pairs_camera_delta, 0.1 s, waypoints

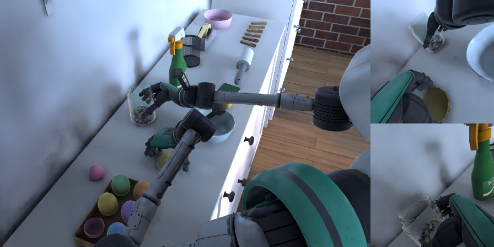R -127 -60 1081, -83 48 28, -14 -66 74, 84, tips 15 -5 125, 21 98 126, 4 91 125, -12 90 122, -28 93 108. L -38 95 957, 0 75 67, 75 44 -50, 88, tips 15 5 124, 21 -98 125, 4 -98 125, -12 -98 122, -28 -99 105. Camera 1529, 0 -75 -67

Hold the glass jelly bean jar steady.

R: position x=+0 y=+0 z=+0 grip=-27 thumb thumb_x=+1 thumb_y=+41 thumb_z=+0 index index_x=-1 index_y=-20 index_z=+2 middle middle_x=+0 middle_y=-10 middle_z=-1 ring ring_x=+0 ring_y=+2 ring_z=+0 little little_x=+0 little_y=+0 little_z=+0 | L: position x=+0 y=+0 z=+0 rotation rx=+0.2 ry=+0.0 rz=-0.1 grip=+1 thumb thumb_x=+0 thumb_y=+0 thumb_z=+0 index index_x=+0 index_y=+0 index_z=+0 middle middle_x=+0 middle_y=+0 middle_z=+0 ring ring_x=+0 ring_y=+0 ring_z=+0 little little_x=+0 little_y=+0 little_z=+0
